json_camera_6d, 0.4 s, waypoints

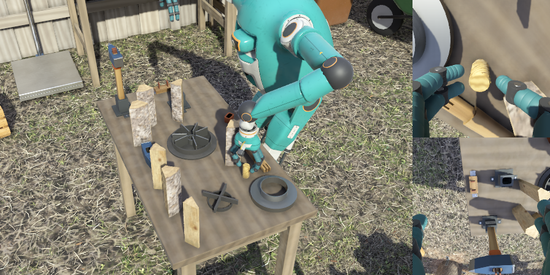R -152 -507 1831, 1 78 63, 40 57 -71, 126, tips 0 -75 146, 12 74 147, -12 74 147. L 140 98 1623, 1 77 63, -91 -26 33, 37, tips 0 26 144, 12 -28 146, -12 -28 146. Base. Camera 1879, -1 -77 -63
{"right": {"position": [-0.152, -0.507, 1.831], "rotation": [0.915, -0.257, 0.312, 0.404, 0.573, -0.713], "gripper": 0.126, "thumb": [0.000, -0.075, 0.146], "index": [0.012, 0.074, 0.147], "middle": [-0.012, 0.074, 0.147]}, "left": {"position": [0.140, 0.098, 1.623], "rotation": [-0.424, 0.576, -0.699, -0.906, -0.261, 0.334], "gripper": 0.037, "thumb": [0.000, 0.026, 0.144], "index": [0.012, -0.028, 0.146], "middle": [-0.012, -0.028, 0.146]}, "base": [0.000, 0.000, 0.000]}

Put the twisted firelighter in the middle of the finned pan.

{"right": {"position": [-0.152, -0.508, 1.831], "rotation": [0.915, -0.257, 0.311, 0.404, 0.573, -0.713], "gripper": 0.126, "thumb": [0.000, -0.075, 0.146], "index": [0.012, 0.074, 0.147], "middle": [-0.012, 0.074, 0.147]}, "left": {"position": [0.140, 0.098, 1.622], "rotation": [-0.424, 0.574, -0.701, -0.906, -0.261, 0.334], "gripper": 0.046, "thumb": [0.000, 0.032, 0.145], "index": [0.012, -0.031, 0.147], "middle": [-0.012, -0.031, 0.147]}, "base": [0.000, 0.000, 0.000]}
